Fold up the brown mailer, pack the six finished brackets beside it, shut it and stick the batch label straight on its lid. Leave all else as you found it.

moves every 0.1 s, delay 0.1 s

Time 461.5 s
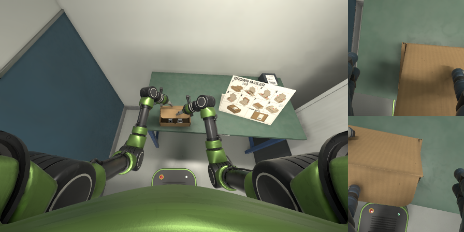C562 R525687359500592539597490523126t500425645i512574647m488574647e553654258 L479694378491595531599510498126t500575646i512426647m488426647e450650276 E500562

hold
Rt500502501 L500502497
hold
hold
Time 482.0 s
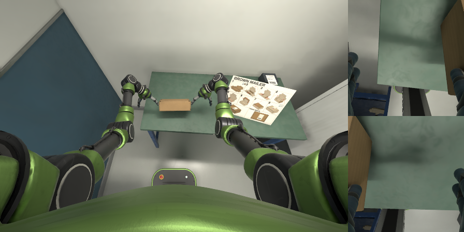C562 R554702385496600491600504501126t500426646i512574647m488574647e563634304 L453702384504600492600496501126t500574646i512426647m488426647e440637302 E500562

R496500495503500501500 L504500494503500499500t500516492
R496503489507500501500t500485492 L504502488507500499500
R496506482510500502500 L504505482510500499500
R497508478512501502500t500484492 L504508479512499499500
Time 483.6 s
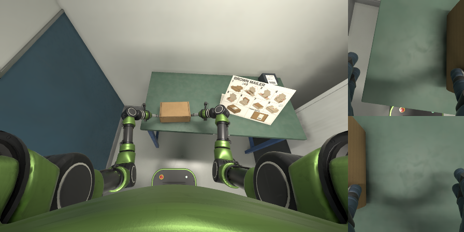C562 R554718367496591541600504501126t500426646i512574647m488574647e558654261 L453718366503591542600496501126t500574646i512426647m488426647e443654258 E500562

R496510492508500501500t500481490 L504510493507500499500
R496509493507500501500 L504509494506500499500
R501505495 L499505495505500499500
R507501497t500481490 L493501497
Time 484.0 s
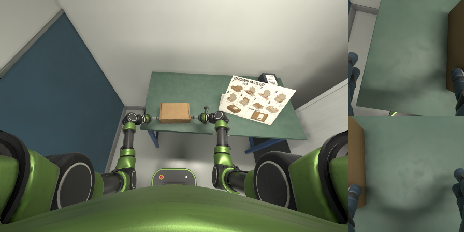C562 R554721365497587550600504500126t500425645i512574647m488574647e557654255 L453721364503587549600496501126t500574646i512426647m488426647e444655253 E500562

R510490498 L490490498t500518490
R509476500 L490476499t500515491
R503462499t500491494 L497462499t500510494
R495455498t500496497 L503456498t500505497
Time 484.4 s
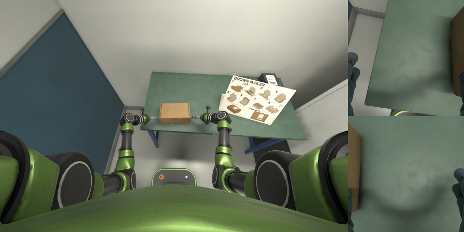C562 R558718364496586550600504501126t500413640i512574647m488574647e557654254 L450717364503586551600496501126t500586640i512426647m488426647e444655251 E500562

R479459498499500499500t500499499 L507457498t500501499
R460468497497500496500t500501500 L507463499t500500499
R447480497495500493500t500509505 L504470500t500491505
R442487497494500491500t500511506 L503474500t500489506
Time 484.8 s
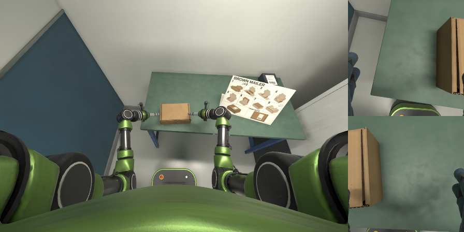C562 R547704364500588548600500501126t500415640i512574647m488574647e556655252 L451703364503586551600495501126t500585640i512426647m488426647e444655250 E500562

R442493498494500491500t500509505 L502481500t500490506
R444497497495500492500t500506503 Lt500494503
R456505497496500494500 L500495499
R471512497
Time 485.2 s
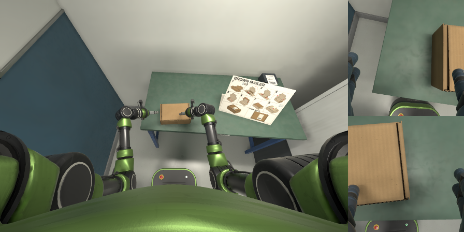C562 R530703364508590542600491501126t500424645i512574647m488574647e554654254 L452698364503586551600495501126t500576645i512426647m488426647e445655250 E500562

R486516498
R494516498
R499513499
R500511499
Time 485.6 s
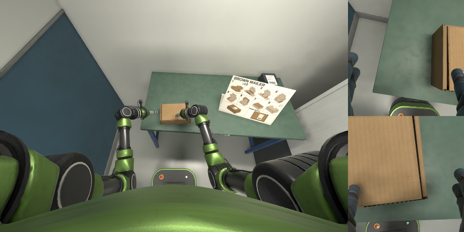C562 R525708363510591541599489501126t500425646i512574647m488574647e553654256 L452698364504586551600495501126t500575646i512426647m488426647e445655250 E500562

R500510499
R500511499
R500509499
hold
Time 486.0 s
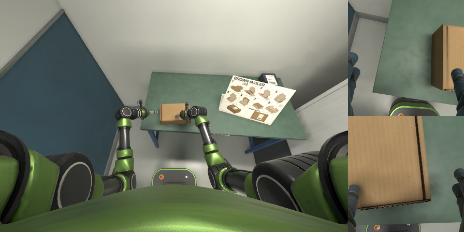C562 R525711364509591541599490501126t500425646i512574647m488574647e553654256 L452698364504586551600495501126t500575646i512426647m488426647e444655250 E500562

hold
L500500500
hold
hold
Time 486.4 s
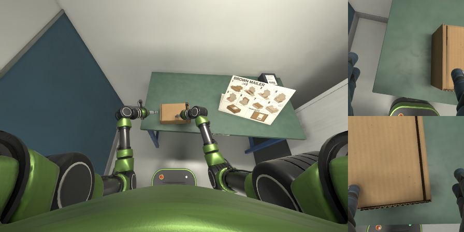C562 R525712364507591541600492501126t500425645i512574647m488574647e553654257 L452698364504586551600495501126t500575646i512426647m488426647e444655250 E500562

R500504499
hold
hold
Rt500501500
hold
L501499499
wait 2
L500500499
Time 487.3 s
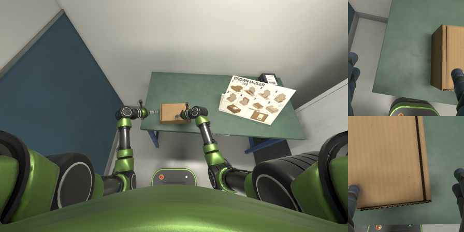C562 R525712364507591541600492501126t500424645i512574647m488574647e553654257 L452698364504586551600495501126t500575646i512426647m488426647e444655250 E500562

Rt500502501
hold
R500501499
R500493499
R500485499
R500477499t500502501
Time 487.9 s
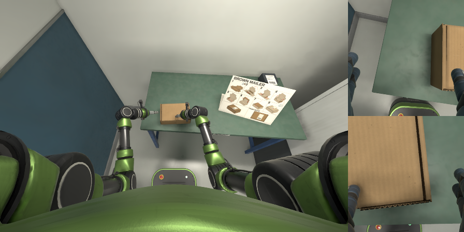C562 R525711364508591541600491501126t500425645i512574647m488574647e553654256 L452698364504586551600495501126t500575646i512426647m488426647e444655250 E500562

R506474501501499498500t500506500i500494500m500494500
R522478508504495495500t500512500i500488500m500488500
R540483517508490491500i500489500m500488500
R552485523510487489500t500510499i500490499m500489499
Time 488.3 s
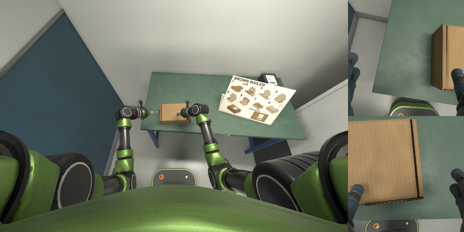C562 R527704364510590542599488503119t500432646i512568647m488568647e554654256 L452698364504586551600495501126t500575645i512426647m488426647e445655249 E500562

R555485525510485489500t500510500i500489500m500489500
R555482524511485489500t500511500i500489500m500489500
R555480523511484489500t500512500i500488500m500488500
R554477521511484490500t500511500i500489500m500489500
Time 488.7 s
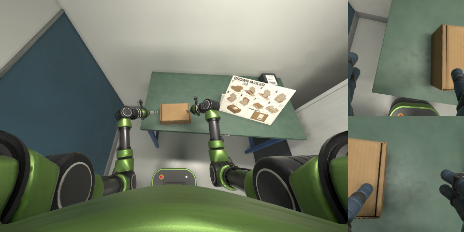C562 R545699373513583554595475517092t500445646i512554647m488554647e555654259 L452698364504586551600495501126t500575646i512426647m488426647e444655249 E500562

R554474520511484490500t500505500i500496500m500496500
R553472518511484490500t500500499m500499500
R553470517512484490500t500505500i500497500m500496500
R552468515512484490500t500517498i500487499m500487499
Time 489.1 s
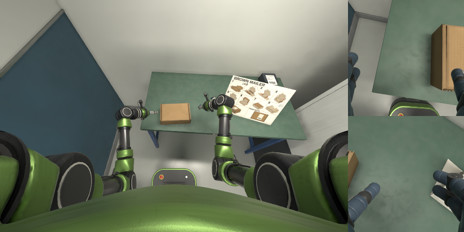C562 R564690380510574567587461530075t500454646i512546647m488545647e558653264 L452698364504586551600495501126t500575645i512426647m488426647e444655249 E500562

R552466512512484489500t500502500i500497500m500498500
R552464508511484489500
R552463505511484489500
R551463502511484488500
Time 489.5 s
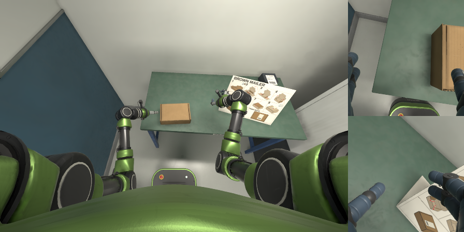C562 R581679385504563578574446540064t500459645i512541647m488540647e563652269 L452698364504586551600495501126t500575646i512426647m488426647e444655249 E500562

R551462500512485488500
R551462497512486487500
R551462494512486487500
R551463492512487486500
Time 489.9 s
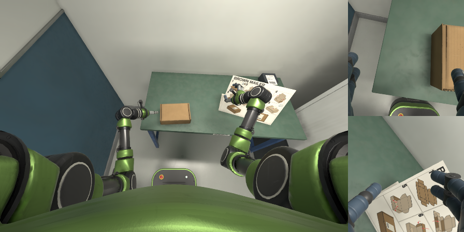C562 R599666386497551586558431544070t500456645i512543647m488543647e570649273 L452698364504586551600495501126t500575645i512426647m488426647e444655249 E500562

R545467491511489488500
R530478494508493492500
R514489496
hold
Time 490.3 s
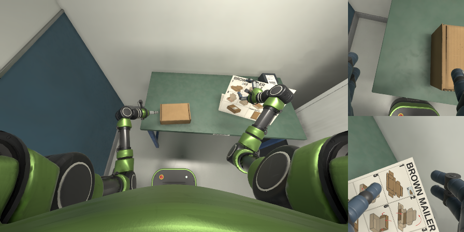C562 R614655383491541591541418541070t500456645i512543647m488543647e577647275 L452698364504586551600495501126t500575645i512426647m488426647e444655249 E500562

hold
hold
hold
hold
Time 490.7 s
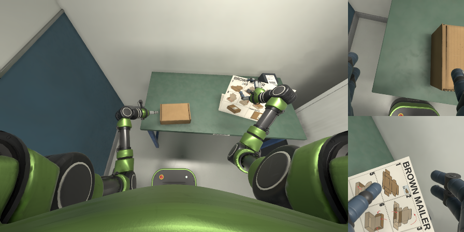C562 R615654383491540591540418540070t500456645i512543647m488543647e578647275 L452698364504586551600495501126t500575646i512426647m488426647e444655249 E500562

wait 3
R499497499 L499498499
R499492499e500493501 L499493499e500493501
R499483499e500484501 L499484499e500484501
R499475499e500476500 L499476499e500476501
